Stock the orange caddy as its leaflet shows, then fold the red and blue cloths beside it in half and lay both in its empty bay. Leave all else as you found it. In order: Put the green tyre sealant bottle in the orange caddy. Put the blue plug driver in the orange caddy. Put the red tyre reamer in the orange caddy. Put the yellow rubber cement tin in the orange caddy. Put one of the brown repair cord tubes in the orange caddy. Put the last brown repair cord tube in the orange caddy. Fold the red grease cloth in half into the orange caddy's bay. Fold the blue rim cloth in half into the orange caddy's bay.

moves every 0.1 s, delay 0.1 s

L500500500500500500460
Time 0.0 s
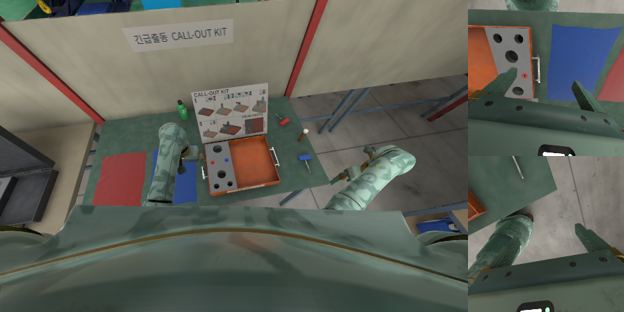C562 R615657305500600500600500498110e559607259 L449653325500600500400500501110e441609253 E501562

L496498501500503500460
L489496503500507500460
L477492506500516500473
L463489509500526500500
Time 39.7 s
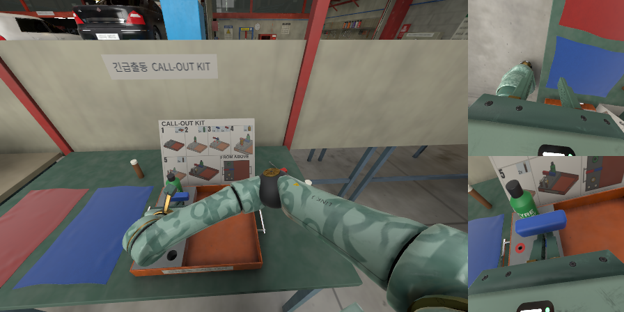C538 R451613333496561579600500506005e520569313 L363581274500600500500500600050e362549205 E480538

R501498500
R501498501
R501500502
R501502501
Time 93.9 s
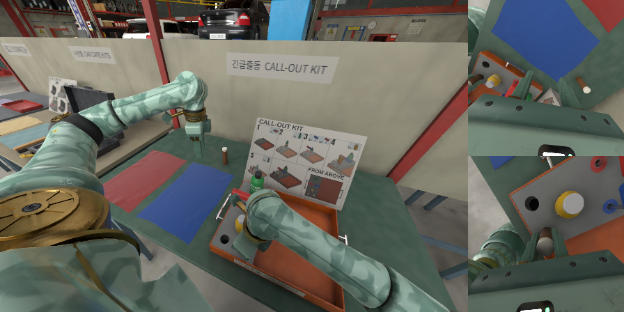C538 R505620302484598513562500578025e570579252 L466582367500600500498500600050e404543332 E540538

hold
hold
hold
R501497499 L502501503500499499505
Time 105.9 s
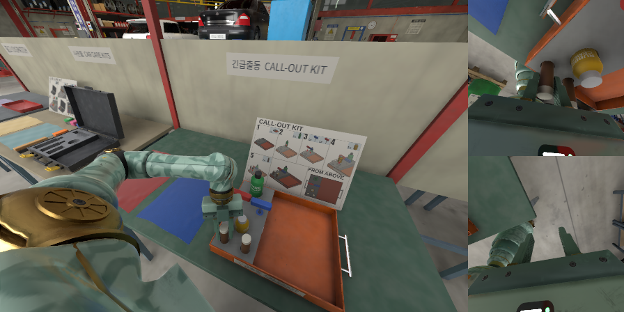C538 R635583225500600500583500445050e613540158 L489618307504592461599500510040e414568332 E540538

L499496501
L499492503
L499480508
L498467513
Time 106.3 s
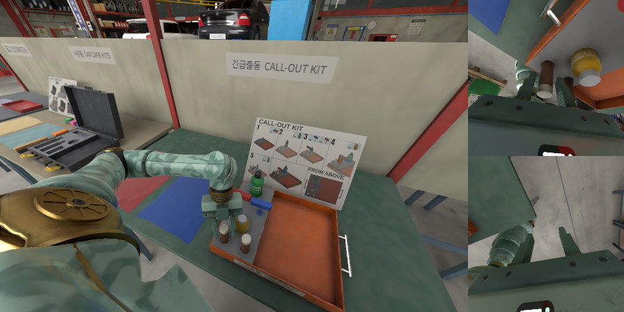C538 R635583225500600500583500445050e613540158 L489616308504592461599500510040e414566333 E540538

L498455513
L497449509
L496447501
L495448494
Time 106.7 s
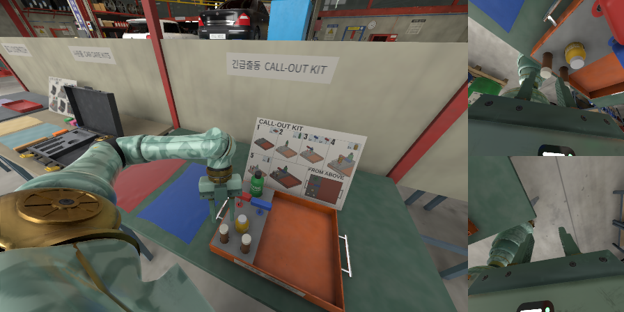C538 R635583225500600500583500445050e613540158 L488597312505592461599499510040e414556336 E540538

L496458491
L497471493
L498485496
L499494498
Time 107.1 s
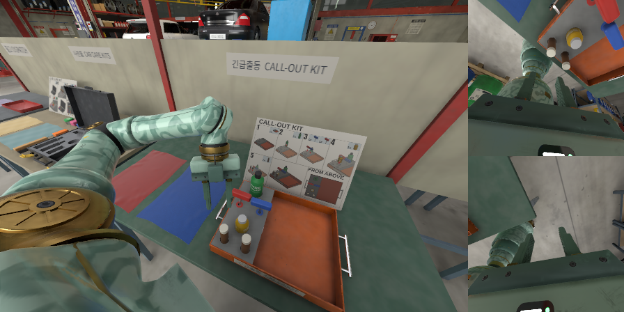C538 R635583225500600500583500445050e613540158 L487582310505592462599499510040e414550337 E540538

hold
hold
hold
B500504501
B500511504
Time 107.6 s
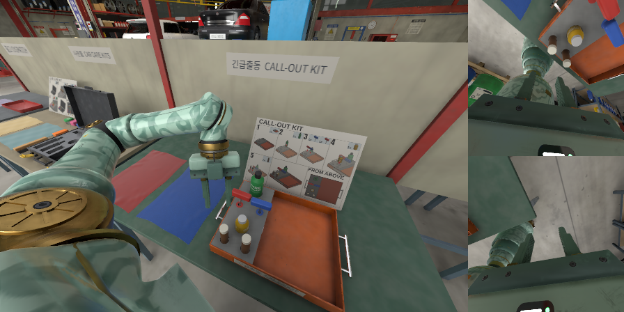C538 R635583225500600500583500445050e613540158 L486581310504592461599500510040e414550338 E540538

B499518506
B499525508
B499532510
B498538512
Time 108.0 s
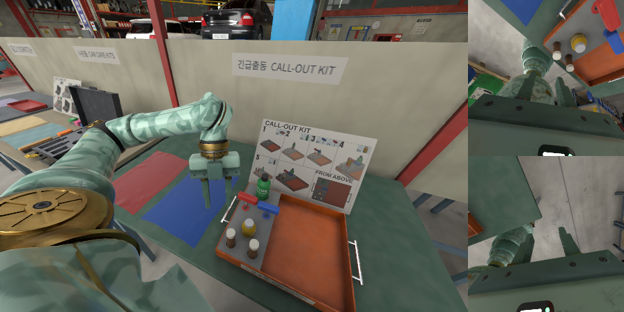C538 R635583225500600500583500445050e612540160 L486581310504592461599500510040e412550338 E540538

B498543514
B498548516
B498553517
B497557518
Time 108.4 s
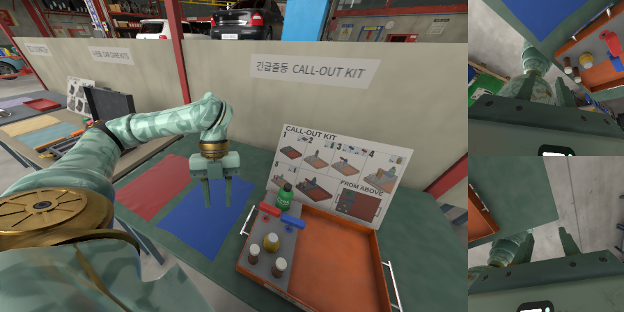C538 R635583225500600500583500445050e611540161 L486581310504592461599500510040e411550339 E540538

B497560519
B497562520
B497563521
B497564521
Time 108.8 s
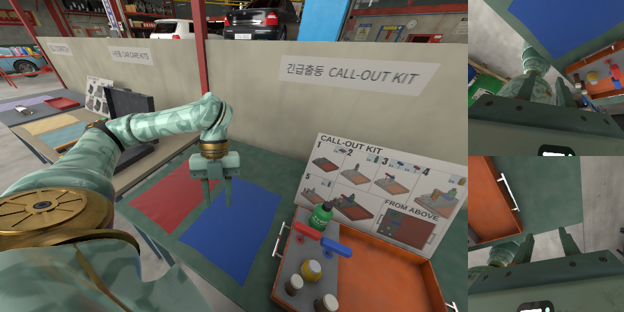C538 R635583225500600500583500445050e611540161 L487581310504592461599500510040e411550339 E540538

B497563520
B497563520
B497561520
B497558519
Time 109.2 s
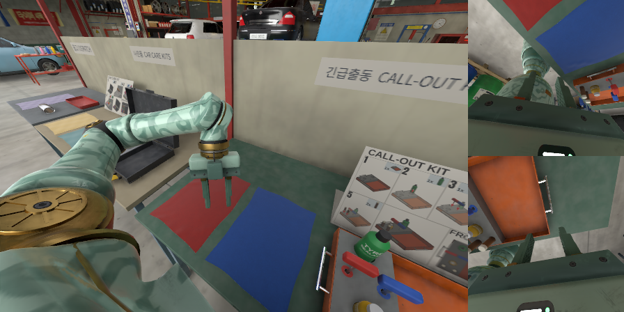C538 R635583225500600500583500445050e611540161 L486581310504592461599500510040e411550339 E540538

B497554518
B497551516
B498546514
B499541513
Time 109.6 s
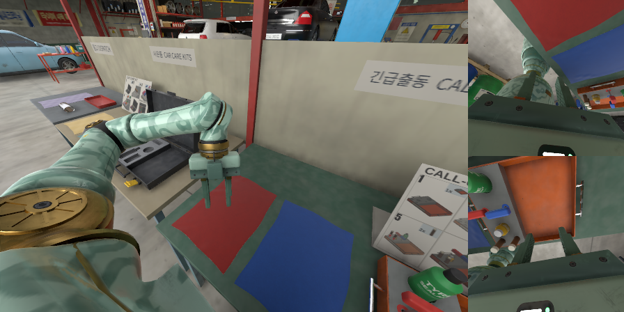C538 R635583225500600500583500445050e612540160 L487582309504592461599500510040e412550338 E540538

B499534512
B499528509
B499521507
B499514505
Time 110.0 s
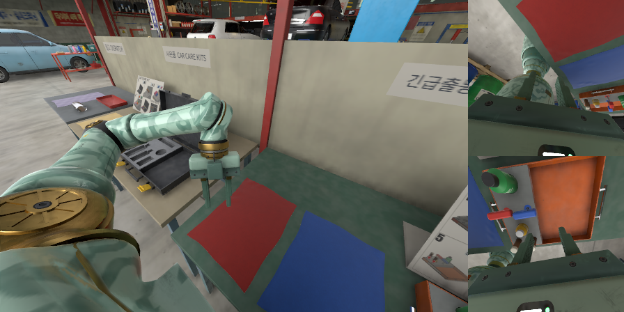C538 R635583225500600500583500445050e613540159 L487582309504592461599500510040e413550337 E540538

B499507502
hold
hold
hold
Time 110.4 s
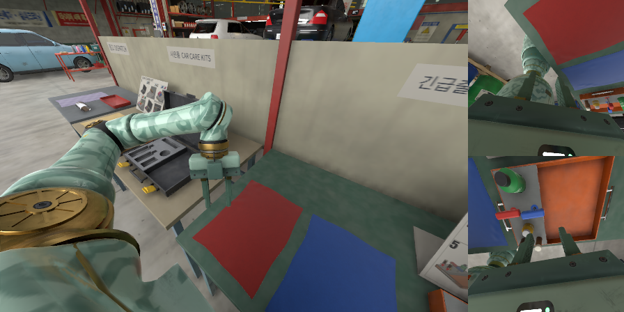C538 R635583225500600500583500445050e613540158 L487581310504592461599500510040e414550337 E540538

hold
hold
hold
R493502505500497500500 L502506508502496500510
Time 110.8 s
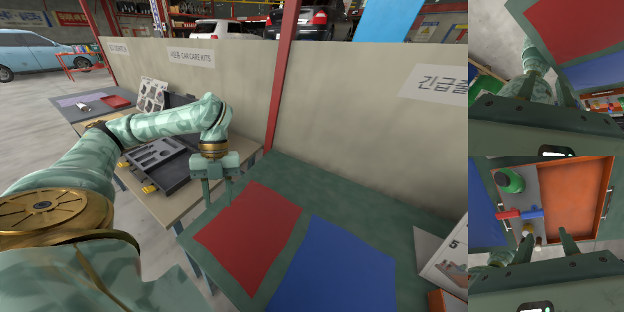C538 R635583225500600500583500445050e613540158 L487582309504592461599500510040e414550337 E540538

R484504514500493500500 L503515518505491501500
R470508526500488500500 L506527534509483502500
R459512536500484500500 L509538546512476504500
R452514542500480500500 L509546552514472505500
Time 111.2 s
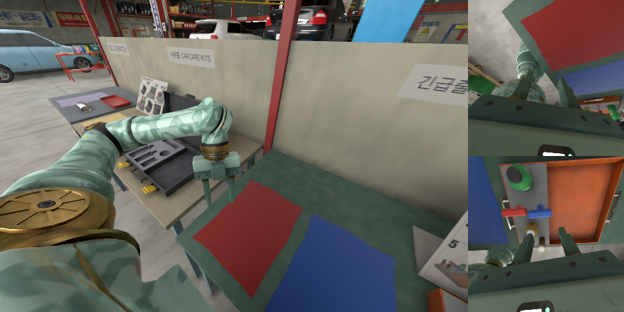C538 R626585233500600500589500455050e616542165 L489590320508595470596500527050e413553336 E540538

R450514544500479500500 L508550552515471507500
R449514544501479501500 L507551550515471508500
R448515544501479501500 L506549545513472508500
R448515544501479501500 L504539534510478507500
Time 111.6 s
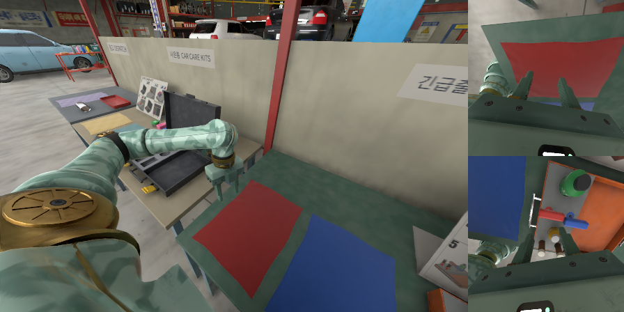C538 R606591251500600500599500484050e619546184 L492610340505599492577501563050e418560337 E540538

R448515544500479500500 L502526521507486505500
R449516544500479500500 L501512510504493502500
R449517544501479500500
R450519543501479501500e480522558
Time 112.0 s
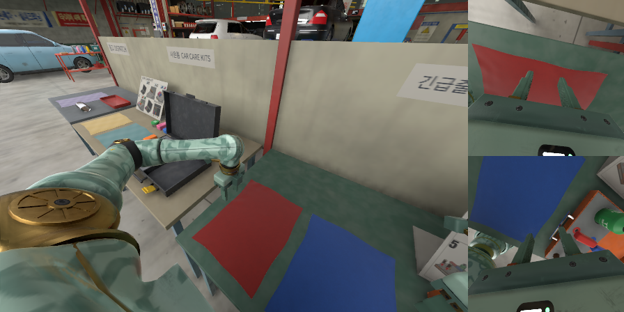C538 R585598269500600499599500514050e616551210 L493620348500600499565500576050e421564337 E540538

R450521543501479501500e474525556
R450522543501479500500e468524554
R450521543501479500500e463523551
R450521543501479500500e458523547
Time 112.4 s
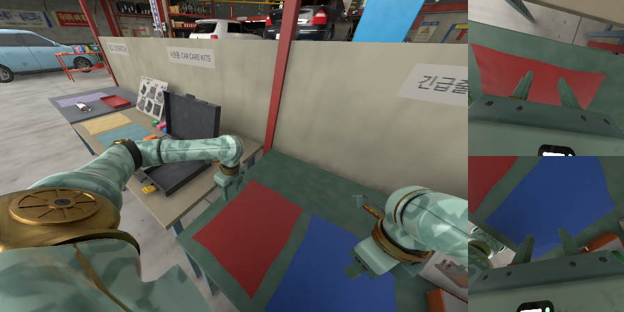C538 R564607287500600499590500543050e603561233 L493620348500600500565500576050e421564337 E540538

R451521543501479500500e454522543
R452521542501479500500
R455519539501481500500
R466514530502485500500
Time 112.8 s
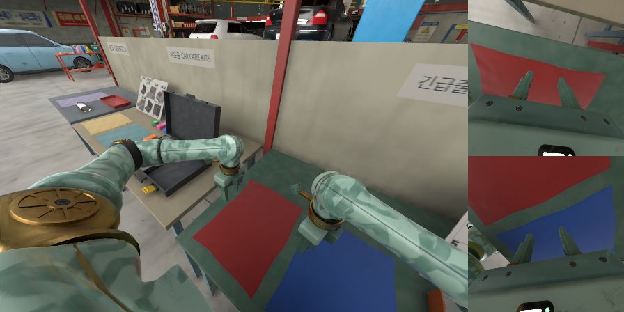C538 R544616305500600499573501568050e583568250 L493620348500600500565500576050e421564337 E540538

R479509519502490500500
R491505510
hold
hold
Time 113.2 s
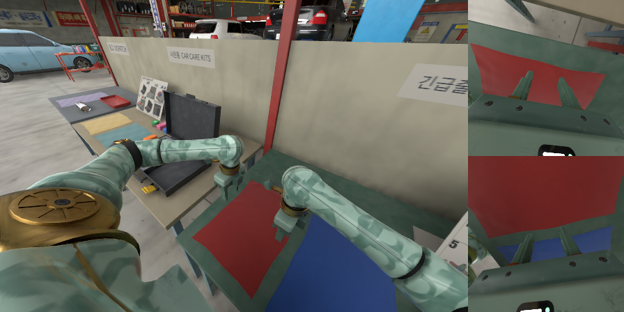C538 R536620312500600500565500576050e576570253 L493620348500600500565500576050e421564337 E540538

hold
R500499499500500500500
R500501499 L500501500
R501510498 L500509499
